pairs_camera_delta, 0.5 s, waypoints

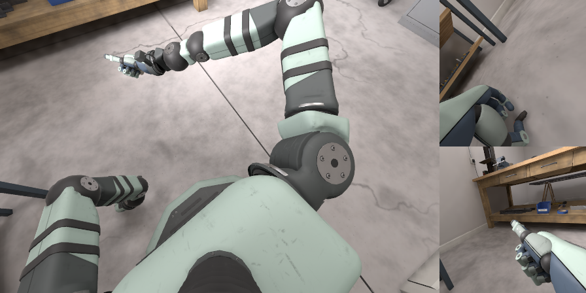R -302 -201 523, -71 65 27, -59 -76 26, 0, tips 55 80 67, 19 34 50, 5 31 48, -10 29 45. L -415 265 797, -1 40 92, 98 -20 9, 11, tips 14 -23 90, 14 -56 91, 5 -37 62, -8 -34 56. Base. Head -40 66. Camera 853, 0 -41 -91

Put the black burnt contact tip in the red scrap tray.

R: position x=+0 y=+0 z=+0 rotation rx=+0.1 ry=+0.1 rz=+0.0 thumb thumb_x=-1 thumb_y=+0 thumb_z=+0 index index_x=+0 index_y=+4 index_z=-2 middle middle_x=+0 middle_y=+5 middle_z=-3 ring ring_x=+0 ring_y=+2 ring_z=-3 | L: position x=+0 y=+2 z=+3 rotation rx=-0.2 ry=+0.1 rz=+0.3 grip=-1 thumb thumb_x=+0 thumb_y=+0 thumb_z=+0 index index_x=-1 index_y=+0 index_z=+0 middle middle_x=+1 middle_y=+0 middle_z=+0 ring ring_x=+0 ring_y=+1 ring_z=-1 | base forward=+0 left=+0 turn_left=+0.0
